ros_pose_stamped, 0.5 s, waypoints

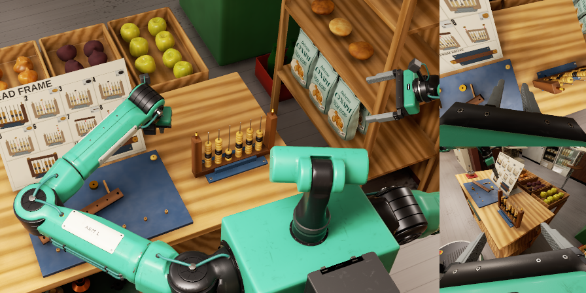R 413 -375 359, 51 70 -50, 86 -45 25, 110. L 636 164 221, 37 -16 -91, -39 -92 0, 34. Base. Camera -590 475 1588, 61 -25 -75, -36 -93 2
right_pose: {position: {x: 0.4129, y: -0.3745, z: 0.3594}, orientation: {x: -0.706, y: -0.500, z: -0.475, w: 0.159}}
right_gripper: {position: 0.1100}
left_pose: {position: {x: 0.6361, y: 0.1640, z: 0.2210}, orientation: {x: 0.959, y: -0.195, z: 0.202, w: 0.042}}
left_gripper: {position: 0.0339}
base: {forward: 0.0000, left: 0.0000, turn_left: 0.000}

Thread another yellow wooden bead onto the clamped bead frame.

right_pose: {position: {x: 0.4130, y: -0.3743, z: 0.3595}, orientation: {x: -0.706, y: -0.500, z: -0.475, w: 0.158}}
left_pose: {position: {x: 0.6589, y: 0.3489, z: 0.1427}, orientation: {x: 0.973, y: -0.078, z: 0.217, w: 0.019}}
